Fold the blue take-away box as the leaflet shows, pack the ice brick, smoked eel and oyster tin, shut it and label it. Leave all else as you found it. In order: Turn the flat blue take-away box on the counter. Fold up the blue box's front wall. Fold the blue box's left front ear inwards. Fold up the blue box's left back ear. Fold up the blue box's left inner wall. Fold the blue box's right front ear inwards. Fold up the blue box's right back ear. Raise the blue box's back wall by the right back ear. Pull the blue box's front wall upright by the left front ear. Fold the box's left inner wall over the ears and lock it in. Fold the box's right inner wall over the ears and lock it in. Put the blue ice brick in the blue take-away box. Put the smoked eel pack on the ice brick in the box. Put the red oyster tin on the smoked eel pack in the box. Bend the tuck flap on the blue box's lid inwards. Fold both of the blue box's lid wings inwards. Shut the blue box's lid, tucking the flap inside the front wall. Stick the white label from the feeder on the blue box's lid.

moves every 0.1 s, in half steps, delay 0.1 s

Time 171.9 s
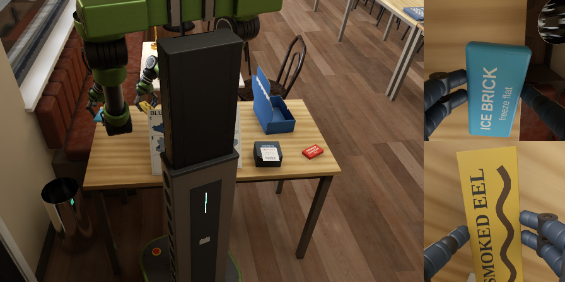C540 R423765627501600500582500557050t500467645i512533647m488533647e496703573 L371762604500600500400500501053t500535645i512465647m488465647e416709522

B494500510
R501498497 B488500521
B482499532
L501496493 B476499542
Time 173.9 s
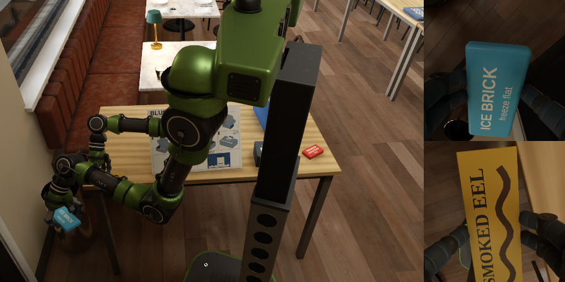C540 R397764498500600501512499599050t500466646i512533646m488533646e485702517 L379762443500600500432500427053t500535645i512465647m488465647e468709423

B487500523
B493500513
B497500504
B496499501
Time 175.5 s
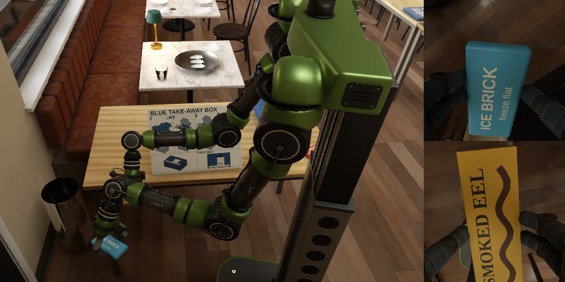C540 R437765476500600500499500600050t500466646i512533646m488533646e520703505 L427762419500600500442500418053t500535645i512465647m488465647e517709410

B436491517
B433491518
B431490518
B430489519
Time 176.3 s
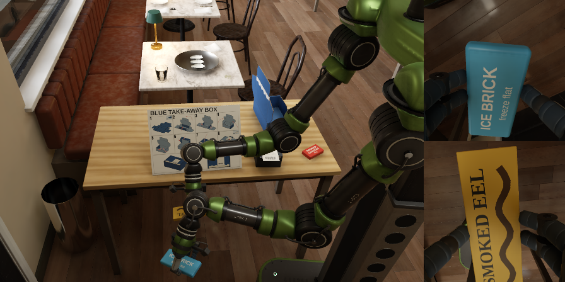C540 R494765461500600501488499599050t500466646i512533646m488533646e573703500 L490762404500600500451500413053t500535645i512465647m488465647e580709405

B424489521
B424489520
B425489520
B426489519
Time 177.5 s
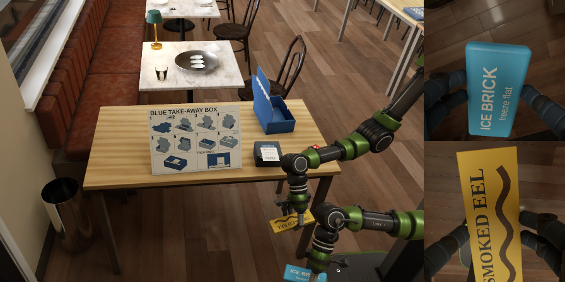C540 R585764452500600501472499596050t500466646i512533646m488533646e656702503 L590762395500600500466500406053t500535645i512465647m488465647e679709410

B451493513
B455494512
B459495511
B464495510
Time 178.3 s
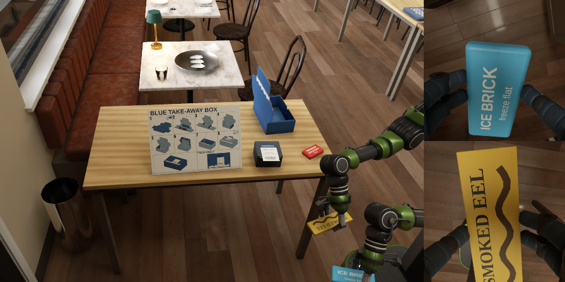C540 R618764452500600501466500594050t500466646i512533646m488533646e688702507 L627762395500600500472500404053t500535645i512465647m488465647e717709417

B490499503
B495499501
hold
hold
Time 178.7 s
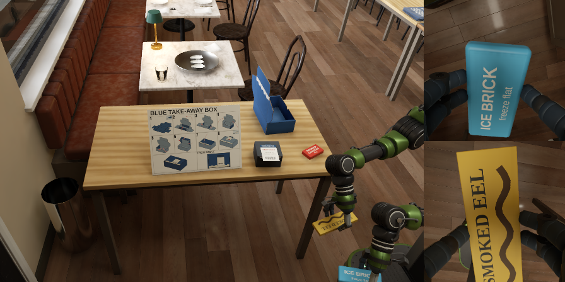C540 R622765452500600501466499594050t500466646i512533646m488533646e693702508 L631762396500600500473500404053t500535645i512465647m488465647e722709418

hold
hold
hold
R510496528508472527500
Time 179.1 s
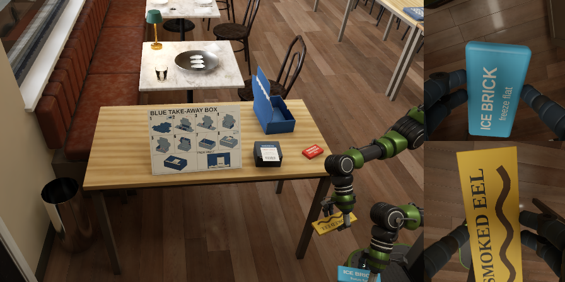C540 R622765452500600501466500594050t500466646i512533646m488533646e693703508 L631762396500600500473500404053t500535645i512465647m488465647e722709418

R519494557517444554500
R525494581527418571500
R526492589530408574500 L502496510501506502500
R525492592537402569500 L504494555502530504500
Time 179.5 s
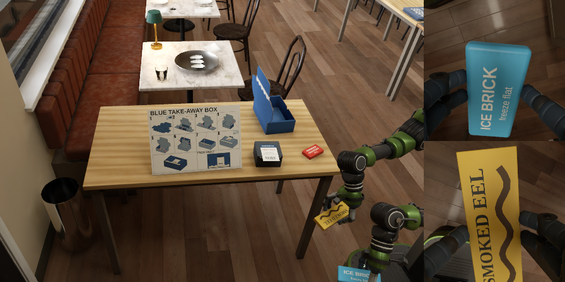C540 R624764461471595506442478578050t500466646i512533646m488533646e703708513 L631762396500600500473500404053t500535645i512465647m488465647e722709418

R523494593542400560500 L505494607503560507500
R521492593547396552500 L506492648505584511500
R520492596552394543500 L508492662507594512500
R521492598556394532500 L508490667509598511500
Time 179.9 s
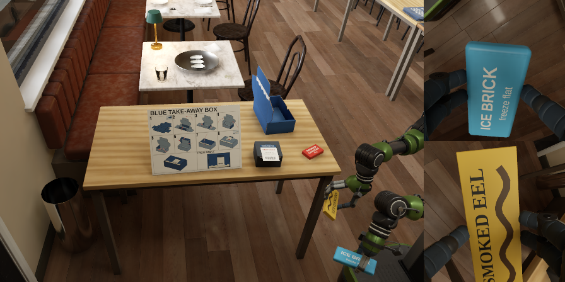C540 R626763477438578499424441527050t500466646i512533646m488533646e722713523 L632762413497600503443500418053t500535645i512465647m488465647e729711421

R521494598561394524500 L508492667511598510500
R518492597565394513500 L505492666512598508500
R518492597569396503500 L505492657514592507500
R516490596571398493500 L503494612511566504500
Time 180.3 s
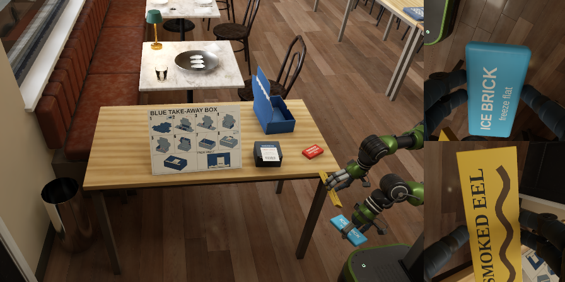C540 R629761492433573484437433460050t500466646i512533646m488533646e734713529 L633760440496599510408500461053t500535645i512465647m488465647e736712423

R517490598575402482500 L503494562
R514488597578408473500
R514488592576416464500 L502498505503504501500
R509490566557442471500
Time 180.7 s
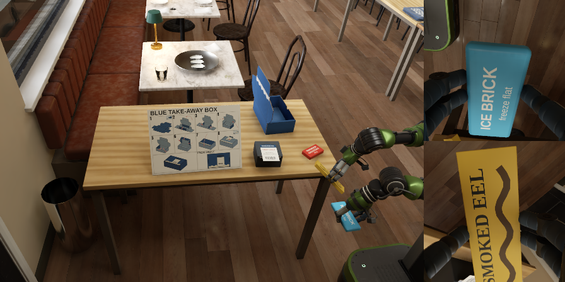C540 R632760509451586484470467411050t500466646i512533646m488533646e736713530 L633760452497599515402500482053t500535645i512465647m488465647e735712424

hold
hold
hold
hold
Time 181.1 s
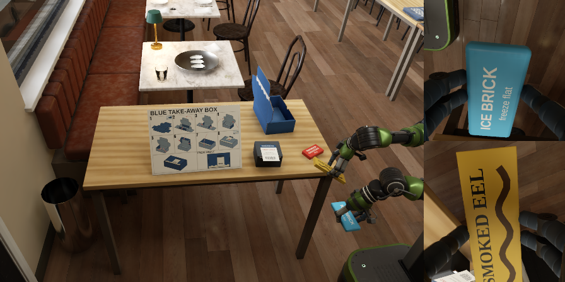C540 R634760515463593493485487402050t500466646i512533646m488533646e733713529 L633760451497599515402500482053t500535645i512465647m488465647e736712424

hold
hold
hold
R499498498 L501500497
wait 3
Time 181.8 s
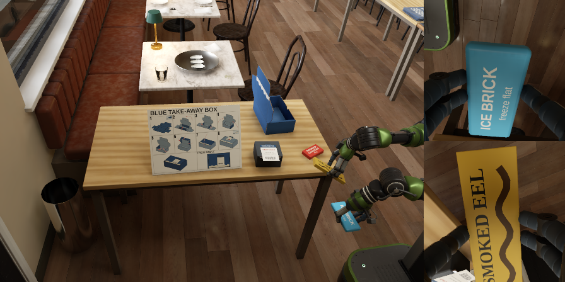C540 R633760515463593493485487402050t500466646i512533646m488533646e733713529 L633760451497599515402500482053t500535645i512465647m488465647e736712424

hold
B500497500
B500493500
L501498502 B499487500
B498481500
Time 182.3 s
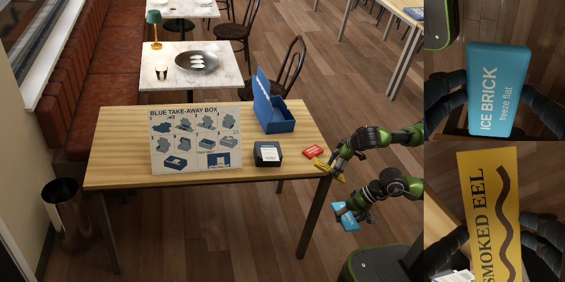C540 R633760516463593494485487402050t500466646i512533646m488533646e733713530 L633760452497599515402500482053t500535645i512465647m488465647e735712425

R502498504 B498475501
B498470501
B498465501
B497461500
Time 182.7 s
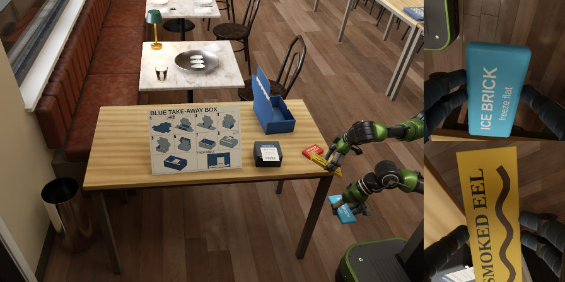C540 R632759525463593494485487402050t500466646i512533646m488533646e732713540 L632760462497599515402500482053t500535645i512465647m488465647e734712435

B497457501
B496452501
B496448501
B496444501
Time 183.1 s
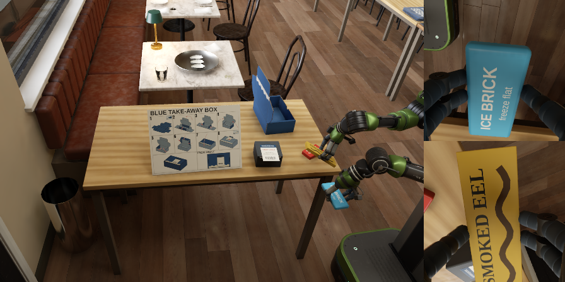C540 R630759543463593493486487402050t500466646i512533646m488533646e730713558 L630760479497599515402500482053t500535645i512465647m488465647e733712453

B496441501
B495437501
B495435501
B495433501
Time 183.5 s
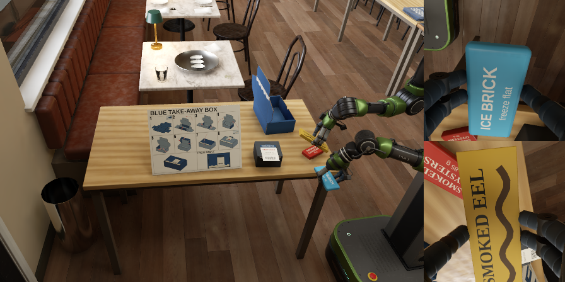C540 R627759568463593493486487402050t500466646i512533646m488533646e727713583 L627760504497599515402500482053t500535645i512465647m488465647e730712478

B495431501
B495430501
B495429501
B495428501
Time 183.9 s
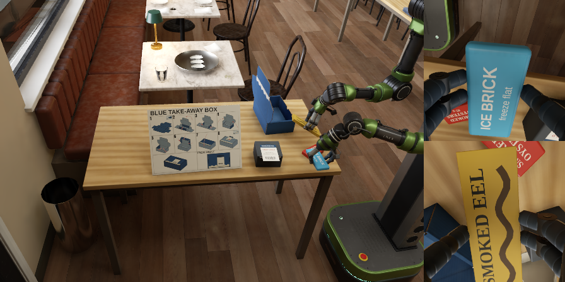C540 R624759596463593493486487402050t500466646i512533646m488533646e724713612 L624760533497599515402500481053t500535645i512465647m488465647e727712507

B494428501
B494428502
B495429502
B495430501
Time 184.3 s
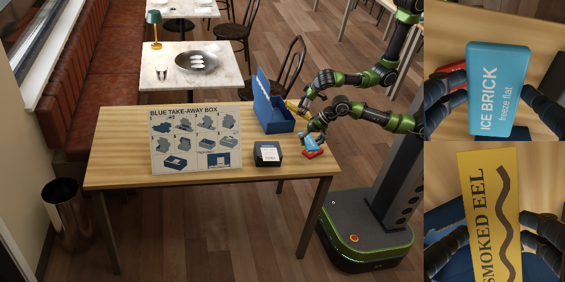C540 R621760627463593493486487402050t500466646i512533646m488533646e720713642 L621760563497599515402500481053t500535645i512465647m488465647e724712537

L502498499 B495432501
B495434501
B496436501
B496439501
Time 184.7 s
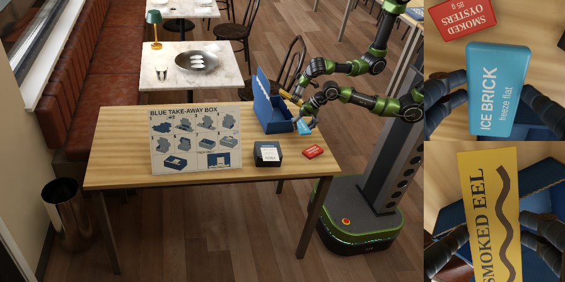C540 R617760655463593493487487402050t500466646i512533646m488533646e716713671 L618760592497599515402500481053t500535645i512465647m488465647e721712566

B496442501
B496446501
B496450501
B496454501
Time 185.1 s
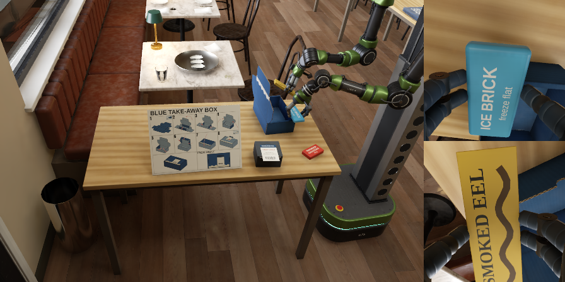C540 R614760680463593493487487402050t500466646i512533646m488533646e713713695 L615760616497599515402500480053t500535645i512465647m488465647e718712591

B497458501
B497463500
B498468500
B498473500
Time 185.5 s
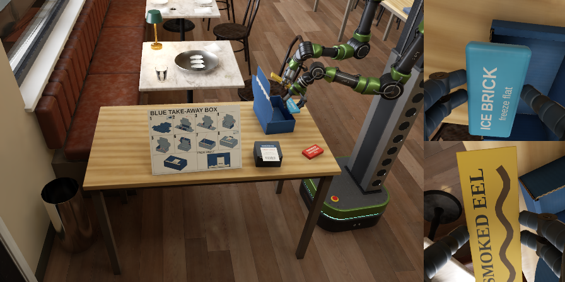C540 R612760698463593492487487402050t500466646i512533646m488533646e711713713 L613760634497599515402500480053t500535645i512465647m488465647e716712609

B498478501
B498484501
B499489500
hold
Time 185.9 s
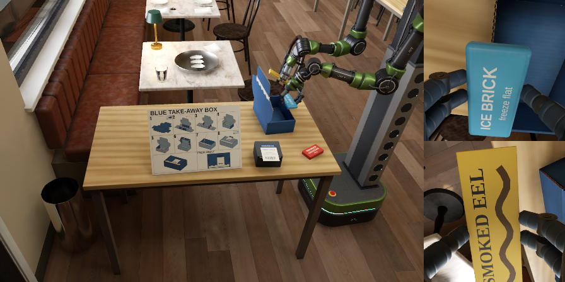C540 R610760707463593492488487402050t500466646i512533646m488533646e710713723 L612760643497599515402500480053t500535645i512465647m488465647e715712618

hold
hold
hold
hold
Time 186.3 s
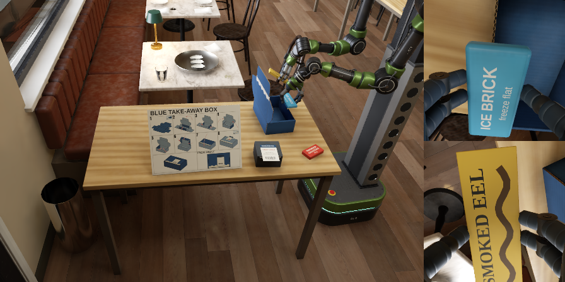C540 R610760708463593493487487402050t500466646i512533646m488533646e710713724 L612760644497599515402500480053t500535645i512465647m488465647e715712619

hold
R496498500507470495500 L465502496
R489498494515440489500 L429508487
R483498490520416485500 L402522482
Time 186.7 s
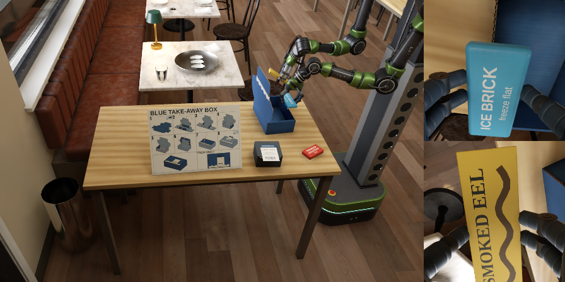C540 R610760708464593492490488401050t500466646i512533646m488533646e710713724 L611760644497599515402500480053t500535645i512465647m488465647e714712620

R480498489522410481500 L404540481500502500500
R480498489522408481500 L431566487
R483498490523408483500 L464588492
R484498489521406484500 L489604496
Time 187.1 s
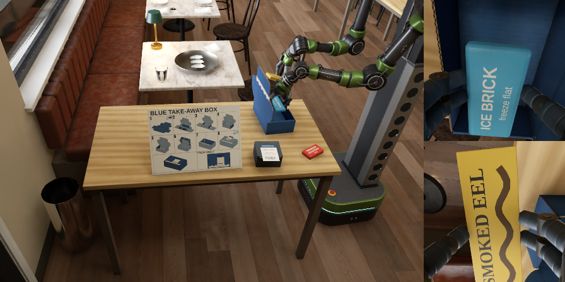C540 R607760706479597489538498407050t500466646i512533646m488533646e707713724 L595767642497599515402500481053t500535645i512465647m488465647e699708621

R484496489521406484500 L502608499
R484496488523406483500 L503590501
R484498489521412484500 L503568501
R488498492515438489500 L502538499
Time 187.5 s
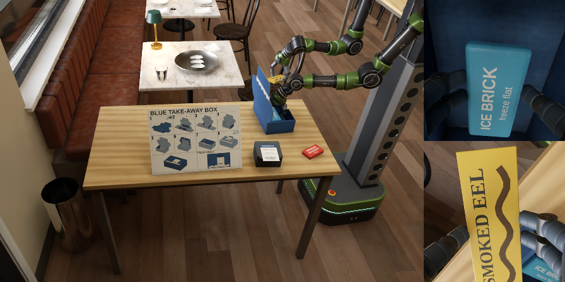C540 R605760704494600494580501440050t500466646i512533646m488533646e704713723 L593784641497599515402500481053t500535645i512465647m488465647e695706622

R494498496508466494500 L502518499t500492499i500508498m500508498
Lt500497500i500503500m500503500
Lt500501500i500499500m500499500
Lt500502500i500498500m500498500
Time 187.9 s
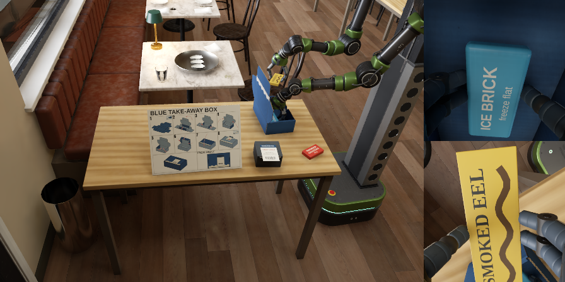C540 R603760704500600500593500464050t500466646i512533646m488533646e702713722 L593789641497599515402500481054t500536645i512465646m488465646e693705622

Lt500503500i500496500m500496500
Lt500504500i500495500m500495500
Lt500506500i500492500m500494500
Li500492500
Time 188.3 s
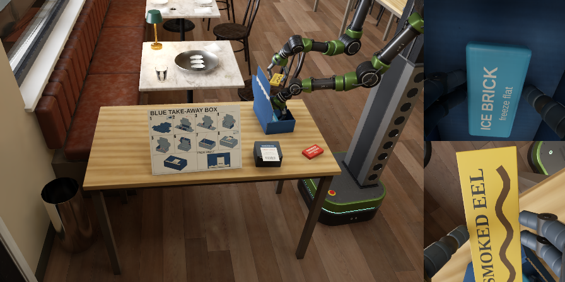C540 R603760704500600500594500465050t500466646i512533646m488533646e702713722 L593789641497599515402500481060t500539646i512463646m488462647e693705622

Li500492500
hold
hold
hold
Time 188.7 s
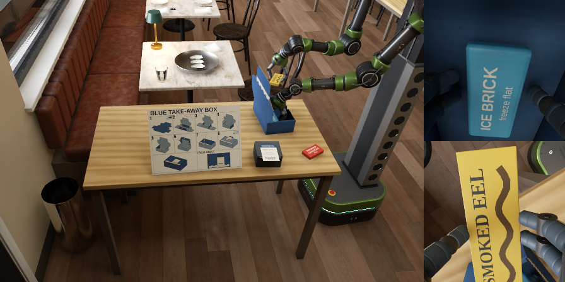C540 R603760704500600500593500464050t500466646i512533646m488533646e702713722 L593789641497599515402500481070t500544645i512455646m488458647e693705622

hold
Li500500501
hold
R504498500 Li500501501
hold
Li500502500
hold
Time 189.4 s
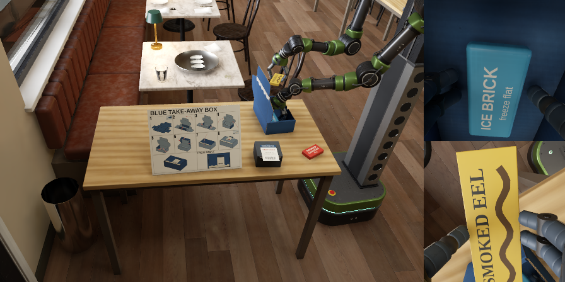C540 R603760704500600500593500464050t500466646i512533646m488533646e702713722 L593789641497599515402500481071t500544645i512455647m488458647e693705622

Li500503500
hold
R501498493500498500500 L502490499t500505500i500498500m500495500
R495500454502488499500 L502446499t500509500i500493500m500490500
R487500412506476499500 L508396494
R483502376508466499500 L531370476
R483502361508462499500 L562378451501496497500m500498500
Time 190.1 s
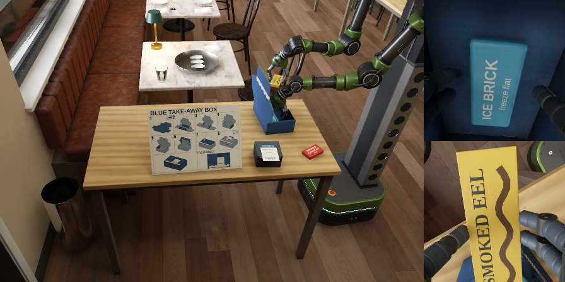C540 R602760698501600501595500470050t500466646i512533646m488533646e700713721 L593782641497599515402500481084t500551646i512450647m488450647e696707622

R483502357508462499500 L588416422502478490500
R483502357509462500500 L601454401505456481500
R482502359509462500500 L599490387507426471500
R482504359509460500500 L588512381508402464500
